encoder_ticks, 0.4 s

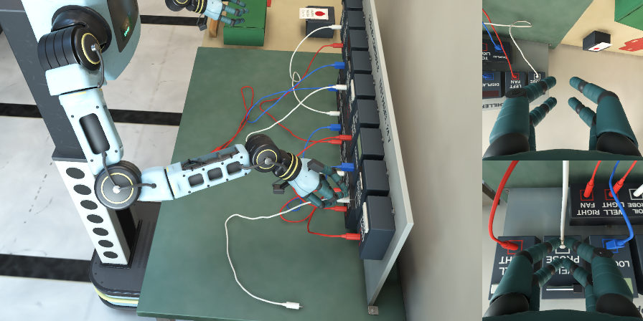R joints 19 38 -24 95 17 -47 -59, 635 -300 219, 81 0 -59, 1 100 1, 2, tips 18 -9 130, 19 9 131, -19 6 130, -19 -7 130. L joints 7 99 -76 136 -45 -71 46, 357 422 228, 87 31 -38, -34 94 1, 18, tips 18 18 131, 19 -17 131, -19 -17 131, -19 17 131. Torso joints 901. Base. Camera 465 -967 1112, -5 64 -76, 100 8 0
2259,2480,1775,3126,2246,1509,1375,2,18,-9,130,19,9,131,-19,6,130,-19,-7,130,2129,3176,1184,3592,1537,1240,2571,18,18,18,131,19,-17,131,-19,-17,131,-19,17,131,901,0,0,2048

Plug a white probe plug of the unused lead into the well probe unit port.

2261,2481,1774,3124,2251,1507,1373,0,18,-7,129,19,5,129,-19,3,129,-19,-3,129,2129,3177,1184,3592,1537,1240,2572,19,18,18,131,19,-18,131,-19,-17,132,-19,17,131,901,0,0,2048
